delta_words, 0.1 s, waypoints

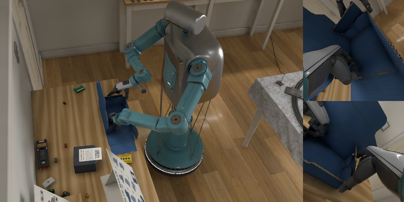R -112 1372 1374, -31 95 -1, -93 -31 -19, 73, tips 15 -13 123, 14 106 123, 6 44 74. L -122 1424 1176, -12 99 -4, 63 4 -78, 0, tips 19 -36 106, 19 -50 107, 6 -46 60. Base. Camera 1453, 5 71 70, 100 -7 0

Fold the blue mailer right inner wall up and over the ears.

R left 10 down 2 near 3 tipaway 0 close 1t500501501i503499501m500500500 L right 4 down 8 cw 1 tipright 1 open 1t501484491i503512491m500501503 B500500500
